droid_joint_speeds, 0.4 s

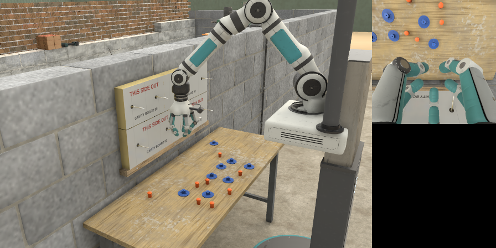R joints -21 31 105 0 44 -15, 552 188 327, 0 0 -100, 81 59 0, 41, tips 0 -29 146, 27 -9 146, 17 23 146, -17 23 147, -27 -9 147. Torso joints 713. Base. Camera -205 1345 882, 50 -79 -35, -85 -53 -2

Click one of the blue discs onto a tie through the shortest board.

[0.00, 0.00, 0.00, 0.00, 0.00, 0.00, 0.74, 0.000, 0.000, 0.000, 0.000, 0.000, 0.000, 0.000, 0.000, 0.000, 0.000, 0.000, 0.000, 0.000, 0.000, 0.000, -0.091, 0.000, 0.000, 0.000]
